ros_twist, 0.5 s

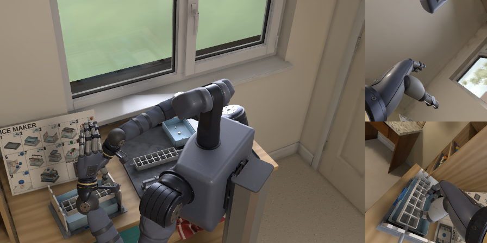R 511 39 168, 3 1 -100, 45 89 2, 25, tips 15 19 124, 15 75 125, 6 43 74, -10 40 66, -21 39 59. L 393 168 589, 73 -49 47, 56 4 -83, 96, tips 15 12 123, 21 -106 124, 4 -106 125, -13 -107 122, -28 -104 102. Base. Camera -402 930 1532, 39 -66 -64, -85 -53 3

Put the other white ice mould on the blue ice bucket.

right_twist: {linear: {x: -0.025, y: -0.225, z: 0.026}, angular: {x: -0.01, y: 0.01, z: -0.07}}
right_gripper: {position: 0.025}
right_thumb: {thumb_x: 0.000, thumb_y: 0.000, thumb_z: 0.000}
right_index: {index_x: 0.000, index_y: 0.000, index_z: 0.000}
right_middle: {middle_x: 0.000, middle_y: 0.000, middle_z: 0.000}
right_ring: {ring_x: 0.000, ring_y: 0.000, ring_z: 0.000}
right_little: {little_x: 0.000, little_y: 0.000, little_z: 0.000}
left_twist: {linear: {x: 0.000, y: 0.000, z: 0.000}, angular: {x: 0.00, y: 0.00, z: 0.00}}
left_gripper: {position: 0.096}
left_thumb: {thumb_x: 0.000, thumb_y: 0.000, thumb_z: 0.000}
left_index: {index_x: 0.000, index_y: 0.000, index_z: 0.000}
left_middle: {middle_x: 0.000, middle_y: 0.000, middle_z: 0.000}
left_ring: {ring_x: 0.000, ring_y: 0.000, ring_z: 0.000}
left_little: {little_x: 0.000, little_y: 0.000, little_z: 0.000}
cmd_vel: {linear: {x: 0.000, y: 0.000}, angular: {z: 0.000}}
